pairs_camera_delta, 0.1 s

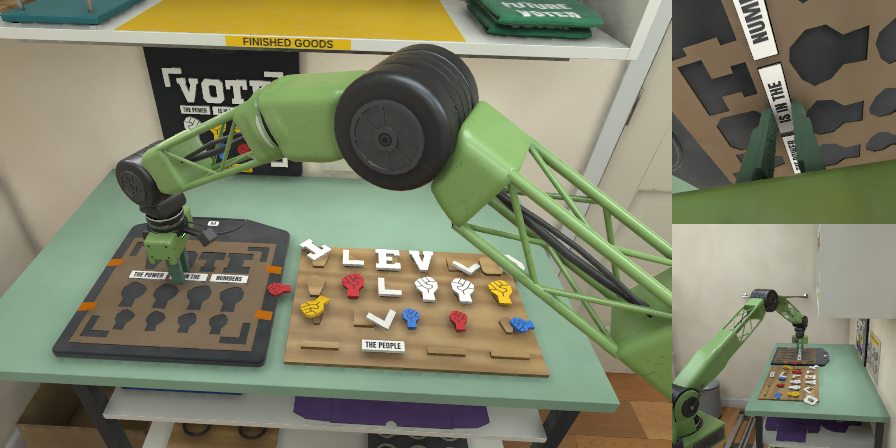R -304 108 892, -2 79 61, -4 61 -79, 19. Base. Camera 648, 2 -80 -61

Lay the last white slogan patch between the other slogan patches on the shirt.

rotation rx=-0.2 ry=+0.0 rz=-0.1 grip=-3 | base forward=+0 left=+0 turn_left=+0.0
